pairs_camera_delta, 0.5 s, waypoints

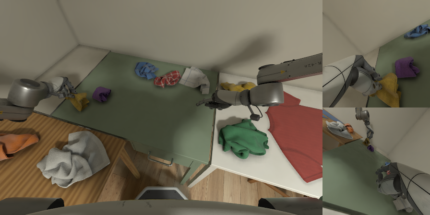R 241 10 667, -21 48 85, -85 -52 9, 0, tips 27 86 102, 31 119 131, 5 43 70, -11 41 64. L -444 -67 693, -2 41 91, 9 91 -41, 2, tips 17 -42 134, 27 -58 137, 7 -62 135, -11 -52 131. Base. Head 0 53. Camera 1394, 0 -59 -80

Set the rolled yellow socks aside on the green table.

R: position x=+0 y=+0 z=+0 rotation rx=+0.0 ry=-0.1 rz=+0.0 thumb thumb_x=+0 thumb_y=+0 thumb_z=+1 index index_x=+1 index_y=+0 index_z=-1 middle middle_x=+0 middle_y=+0 middle_z=-1 ring ring_x=+0 ring_y=+0 ring_z=+0 | L: position x=+5 y=+31 z=+7 rotation rx=-4.2 ry=+0.3 rz=-0.5 grip=-2 thumb thumb_x=+5 thumb_y=-39 thumb_z=-21 index index_x=-8 index_y=+27 index_z=-13 middle middle_x=-1 middle_y=+11 middle_z=-5 ring ring_x=+0 ring_y=+0 ring_z=+0 | base forward=+0 left=+0 turn_left=+0.0 | head pan=+0.1 tilt=+0.0
